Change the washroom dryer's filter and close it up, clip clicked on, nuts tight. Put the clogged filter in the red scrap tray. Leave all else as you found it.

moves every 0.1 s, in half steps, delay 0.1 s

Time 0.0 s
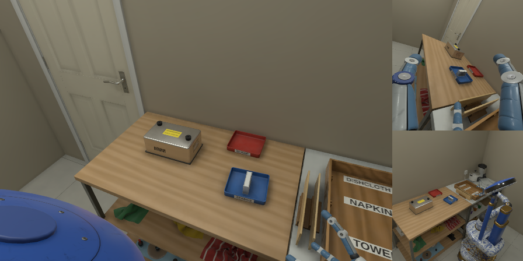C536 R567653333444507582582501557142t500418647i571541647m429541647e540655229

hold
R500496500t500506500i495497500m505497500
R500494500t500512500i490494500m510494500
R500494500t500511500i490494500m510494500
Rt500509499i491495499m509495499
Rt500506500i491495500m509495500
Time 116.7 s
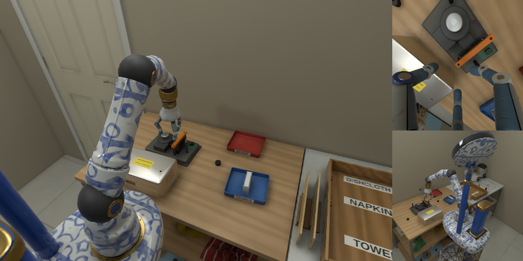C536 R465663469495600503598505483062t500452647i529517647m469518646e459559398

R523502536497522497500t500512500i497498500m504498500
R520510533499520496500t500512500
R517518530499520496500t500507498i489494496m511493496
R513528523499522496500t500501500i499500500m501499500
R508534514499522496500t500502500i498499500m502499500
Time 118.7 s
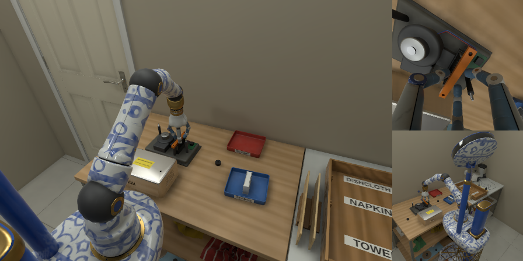C536 R472682481500600500589500455034t500474647i522512647m479512646e460574413

hold
R499500499t500502500i498499500m502499500
Rt500507500i493496500m507496500
Rt500512500i489494500m511494500
Rt500512500i490494500
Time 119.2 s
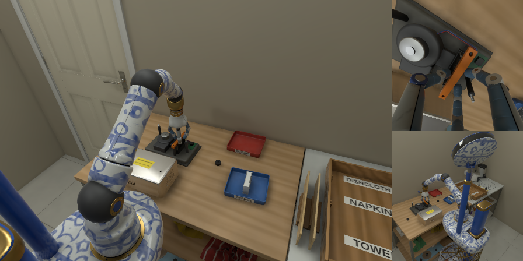C536 R471682481500600501589500455028t500478647i519511647m481511647e460575413

Rt500503498i496498497m504497497
Rt500507495i492494494m508493494
Rt500512492i487490490m512490490
Ri490491493m510491493
Rt500514494i492491495m509491494
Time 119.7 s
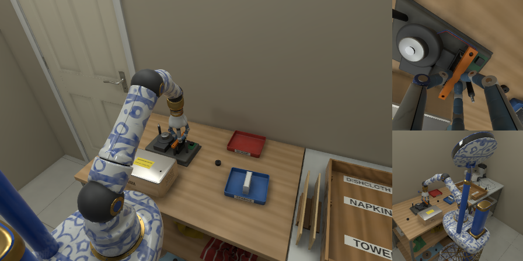C536 R471682481500600500589500455014t500481646i510508644m490508644e460575413

Ri494491496m507491496
Ri495491496m506490496
Ri495490496
hold
hold
R500496500i496489495m505489495
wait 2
R500482500
R500466500t500515493i497489496m504489495
R496442496t500514493i490493493m510493493
R488434487t500508497i490496495m510495495
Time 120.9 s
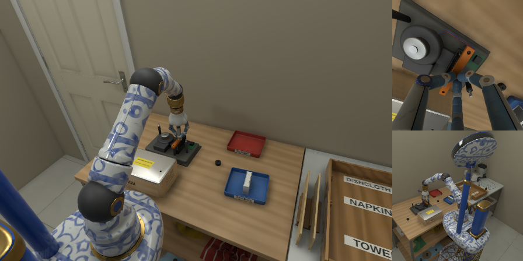C536 R472677480500600501589500455001t500490643i508501642m493501642e460573412

R469448463
R453468440t500493504i506505505m494505505
R462484453t500493503
R485496481t500500501i499501500m501500500
Rt500501502i501501502m499501502
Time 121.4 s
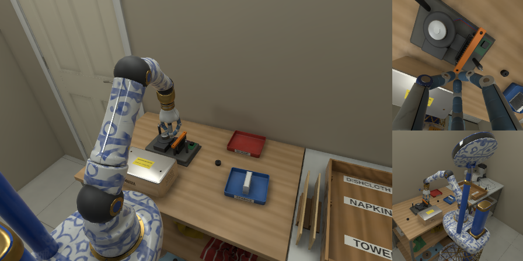C536 R464667471501600501589500455009t500486645i511505645m490505645e455561402

Rt500501500i497499499m503499499
Rt500498501i503502502m497502502
R505502506t500495500i505503501m494504501
R520512525t500490500i511506501m489506501
R534518540t500487500i512507500m487507500
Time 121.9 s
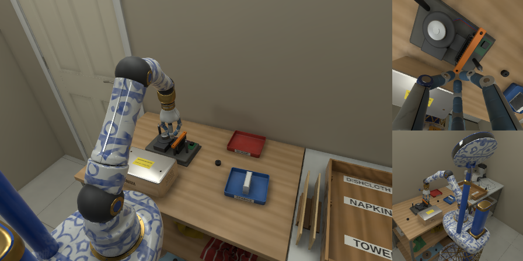C536 R465668472500600501589500455013t500484646i512507646m488507646e455562403

R535520541i510506500
R528516534
R516508520
hold
R501500501500500500500
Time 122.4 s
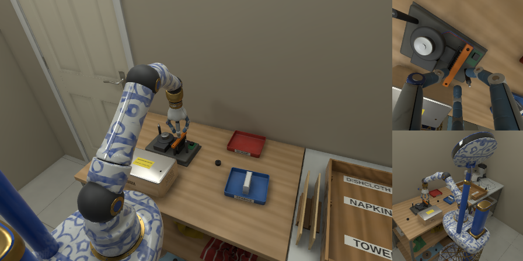C536 R471672481500600500589500455038t500473646i523513646m477513646e459570410

hold
hold
hold
R500524497
R500546497t500505499i493496498m507497498
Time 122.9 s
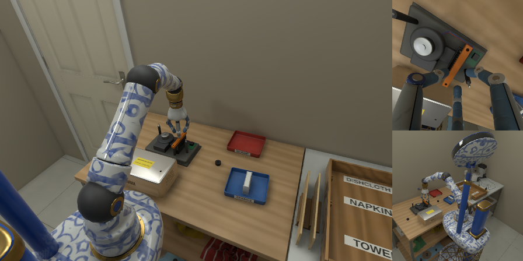C536 R471672481500600500589500455038t500473646i524514646m477513646e459570410

R499550499t500501500i499499500m501500500
R499538499t500506498i492496497m507496497
R500522500t500498501i502501501m498501501
Rt500498501
Rm496502502
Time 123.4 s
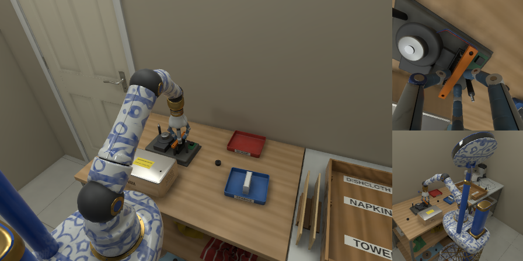C536 R472682480500600500589500455030t500476646i519511645m481511645e460575413

Rt500502500i499500501m500500501
Rt500508500i493496500m506496500
Rt500512500i490494500m510494500
Rt500509500i493496500m508495500
Rt500504498i495497497m505497497
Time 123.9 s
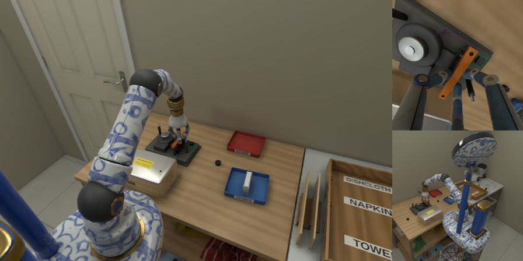C536 R471682480500600500589500455022t500480648i516510647m484510647e460575413

Rt500512492i486490489m514491490
Rt500520487i477485482m522485482
Rt500522487i481486485m519486485
Rt500524486i486486489m514486489
Ri488485490m512486490
Rt500524487m512485490
Rt500523487i489484490m511484490
hold
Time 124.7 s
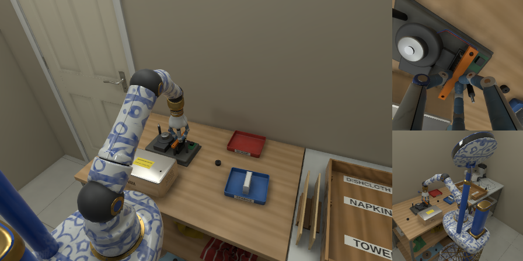C536 R471682480500600500589500455009t500481646i506507642m493507642e460575413

R500496500
R500484500
R499468499t500524487i490483490m510483490
R497444497
R492428486
R473444465t500525486i492483490m509483490
R451462441e479442451
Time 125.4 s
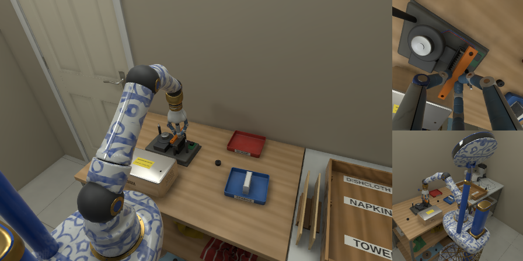C536 R471673479500600501589500454009t500480646i506506642m493506643e458569409

R438480424i492483491m508483491
R435494418
R433500415t500525485i494483491m507483491
R431500416
R434500417t500526485i495482492m506482491
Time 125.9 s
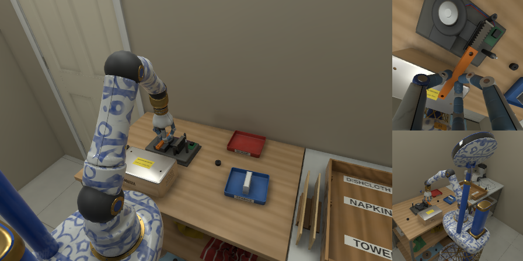C536 R456668461500600501589500455009t500480646i506506642m493506643e450555396

R435502421
R442508428i496482493m505482492
R450516437
R466530458
R481542477m504482492
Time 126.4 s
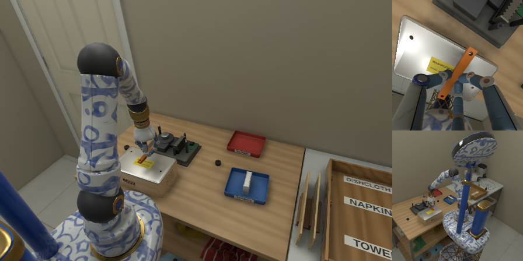C536 R440669441500600501589500454009t500480646i506506643m493506643e442547385

R492542491
R497532497
R499516499
R500506500
hold
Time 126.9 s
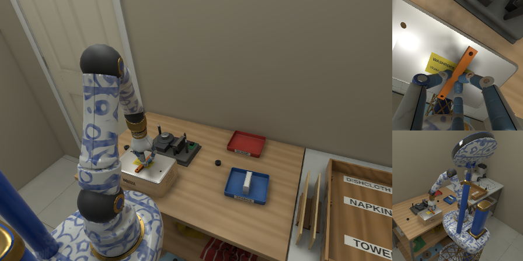C536 R437678438500600500589500454009t500480646i506506643m493506643e441549390

Rt500527484i497482493m504482493
hold
hold
Rt500515493i497493497m503493497
R500498500t500500501i499500500m500500499
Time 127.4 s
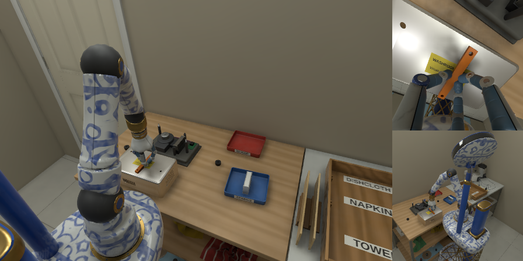C536 R437678438500600500589500454009t500480646i506506643m493506643e441549390

Rt500499500i501500500m499500500
Rt500499500i502500500m499500500
Rt500499499i503501500m498501500
Rt500498499i503501500m497501500
Rt500492499i514506502m487506502
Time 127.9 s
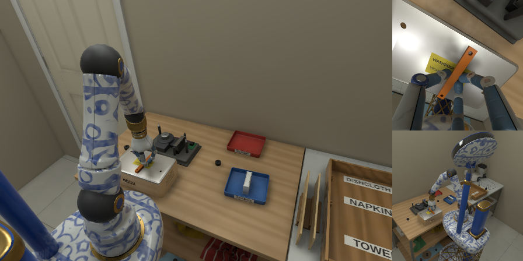C536 R437678438500600500589500454014t500477647i508507643m492507643e441549390

Rt500487500i518508503m482508503
Rt500491500i516508503m484508503
Rt500497500i510505502
Ri505502501
Rm498501500
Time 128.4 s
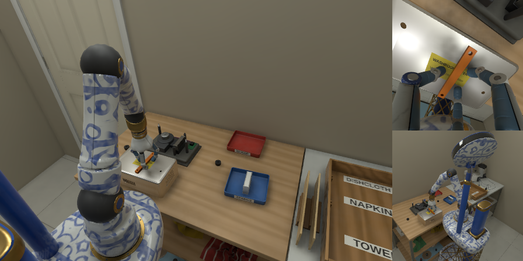C536 R437678438500600500589500454047t500466646i526516646m474516646e441549390

hold
R501498499m499500500
R503480500e506492486
R503450503e503482465
R516440520e504484469
R538454547e514500498
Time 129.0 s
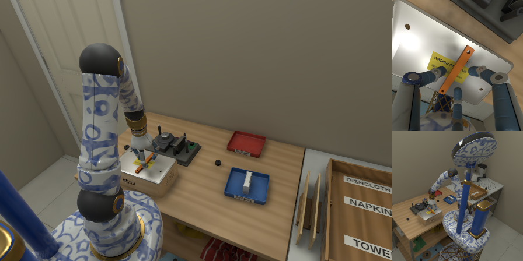C536 R438673439500600500589500454049t500467646i528516647m472516646e442547386

R558474572e527518527
R567490582e535530544
R569498584
R569500584
R569500584
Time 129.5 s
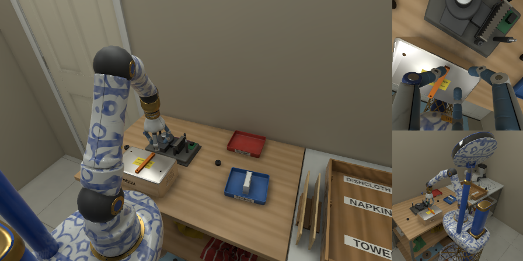C536 R452666456500600500589500454049t500467646i528516647m472516646e449552393

R569500584
R565504579
R558510572
R543524553
R523542528
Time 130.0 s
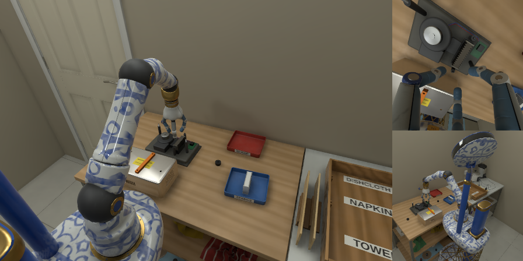C536 R469667477499600499589500455049t500467646i528516647m472516646e457566406

R507544510
R500526503
hold
hold
hold
